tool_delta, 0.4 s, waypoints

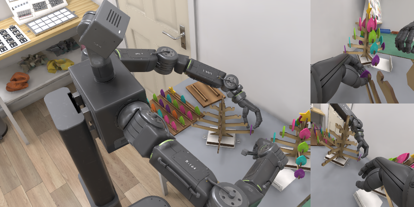R 244 997 730, -22 95 20, 39 -11 92, 14, tips 12 28 104, 18 55 105, 4 55 105, -10 61 102, -23 63 92. L 270 1042 908, -12 74 -66, -98 3 22, 14, tips 11 -28 104, 18 -54 105, 4 -55 105, -10 -61 102, -23 -63 92. Base. Camera 1139, -9 69 72, 99 13 0

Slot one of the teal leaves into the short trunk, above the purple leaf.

R500500500500500500501t500500500i499501500m500500500l500500500 L479539390502500498501t500500500i499499500m500500500r500499500l500500500 B500500500
